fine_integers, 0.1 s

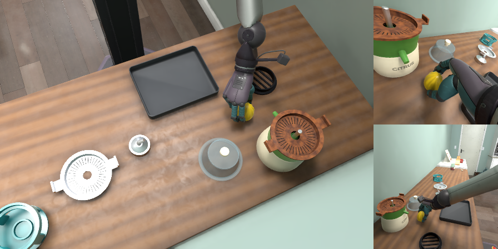R 614 205 38, 30 16 -94, 58 -82 4, 45, tips 15 14 124, 23 74 125, 6 73 125, -10 43 56, -22 41 51. Camera 864 -156 847, -32 20 -92, 42 91 5
61368,20475,3847,-28860,-9275,-5253,4489,1540,1393,12440,2326,7431,12541,594,7334,12543,-989,4286,5573,-2172,4142,5055

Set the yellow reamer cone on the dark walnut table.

61339,20491,2757,-28859,-9277,-5254,2986,1764,5192,11340,2193,5456,12038,576,5441,11912,-1028,4238,5620,-2107,4062,5118
